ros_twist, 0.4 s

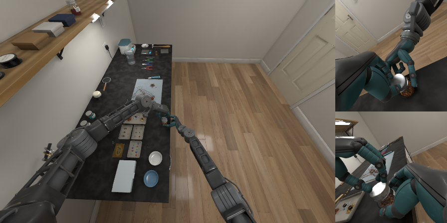R 624 125 26, 1 91 -42, 100 0 2, 41, tips 17 11 125, 24 68 125, 7 67 125, -10 43 56. L 626 143 75, 3 -1 -100, -35 93 -3, 15, tips 25 -33 122, 18 -71 124, 4 -56 121, -12 -64 122. Base. Head 13 57. Camera 231 17 771, 54 13 -83, 23 -97 0

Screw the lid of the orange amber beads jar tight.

right_twist: {linear: {x: 0.000, y: 0.000, z: 0.000}, angular: {x: 0.00, y: 0.00, z: 0.00}}
right_gripper: {position: 0.026}
right_thumb: {thumb_x: 0.000, thumb_y: 0.000, thumb_z: 0.000}
right_index: {index_x: 0.000, index_y: 0.000, index_z: 0.000}
right_middle: {middle_x: 0.000, middle_y: 0.000, middle_z: 0.000}
right_ring: {ring_x: 0.000, ring_y: 0.000, ring_z: 0.000}
left_twist: {linear: {x: 0.000, y: 0.000, z: 0.000}, angular: {x: 0.00, y: 0.00, z: 0.00}}
left_gripper: {position: 0.001}
left_thumb: {thumb_x: 0.000, thumb_y: 0.000, thumb_z: 0.000}
left_index: {index_x: 0.000, index_y: 0.000, index_z: 0.000}
left_middle: {middle_x: 0.000, middle_y: 0.000, middle_z: 0.000}
left_ring: {ring_x: 0.000, ring_y: 0.000, ring_z: 0.000}
cmd_vel: {linear: {x: 0.000, y: 0.000}, angular: {z: 0.000}}
head: {pan: 0.00, tilt: 0.00}
